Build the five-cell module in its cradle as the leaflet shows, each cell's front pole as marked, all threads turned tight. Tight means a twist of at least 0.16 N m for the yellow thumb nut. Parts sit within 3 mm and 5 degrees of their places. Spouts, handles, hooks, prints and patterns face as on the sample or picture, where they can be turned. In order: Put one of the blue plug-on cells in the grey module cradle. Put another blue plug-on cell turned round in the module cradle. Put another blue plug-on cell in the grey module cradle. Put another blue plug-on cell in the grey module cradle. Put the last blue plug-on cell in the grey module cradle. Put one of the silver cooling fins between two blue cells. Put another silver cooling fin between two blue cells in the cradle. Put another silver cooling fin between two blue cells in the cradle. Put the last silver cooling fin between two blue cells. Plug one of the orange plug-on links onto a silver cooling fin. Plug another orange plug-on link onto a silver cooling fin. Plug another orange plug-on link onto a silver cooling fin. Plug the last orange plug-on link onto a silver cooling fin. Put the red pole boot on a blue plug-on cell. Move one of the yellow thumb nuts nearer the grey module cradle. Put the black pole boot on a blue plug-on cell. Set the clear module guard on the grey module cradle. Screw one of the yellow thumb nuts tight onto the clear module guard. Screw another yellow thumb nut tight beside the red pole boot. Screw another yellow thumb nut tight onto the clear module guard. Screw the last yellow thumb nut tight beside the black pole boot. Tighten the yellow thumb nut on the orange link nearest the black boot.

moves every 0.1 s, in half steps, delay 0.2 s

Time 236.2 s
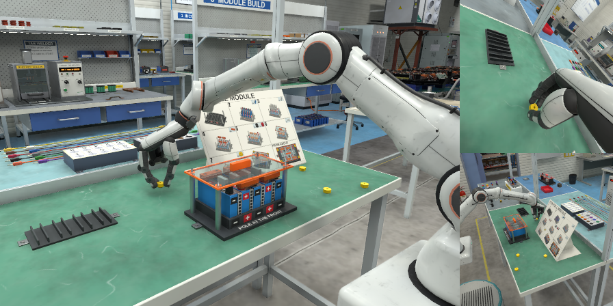C517 R450597493500600500400500505014t521546677i534580678m508582678r486557586l470557578e552504427

R550438438498476498500
R549436436498476498500r500501497l500501497
R549438436498476498500r499502498
R549438436498476498500
R549438436497474497500
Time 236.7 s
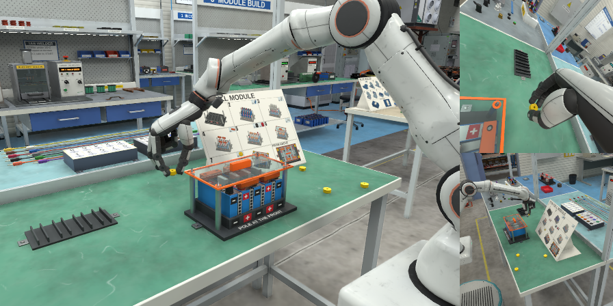C517 R463579475499600501402499482014t521546677i534580678m508582678r486559581l469559573e565484414

R548440438497476497500r500502499
R544452441495478497500
R540466448495480497500
R528492467497488497500
R513512487498494498500
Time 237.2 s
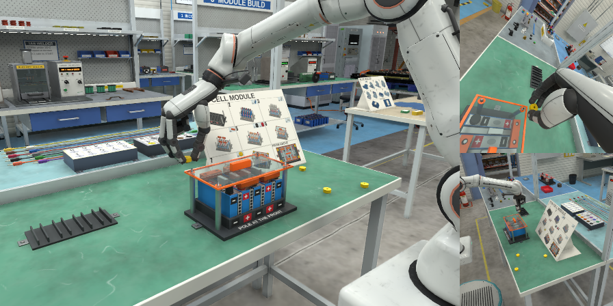C517 R476566459500600501408500462014t521546677i534580678m508582678r486561580l469559572e574475405

R503514495
hold
R502498500
hold
hold
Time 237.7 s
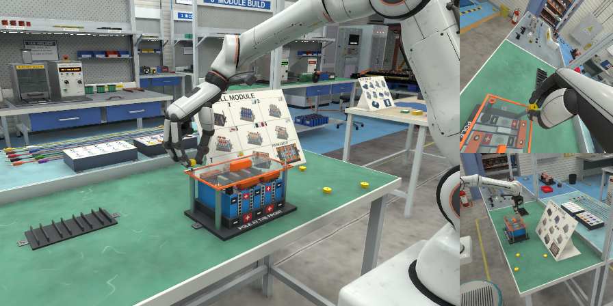C517 R477568457500600500409500459014t521546677i534580678m508582678r486561580l469559572e574475404

hold
R504504499
R506510499
R506512499
R504508499
R502506500
R502506500
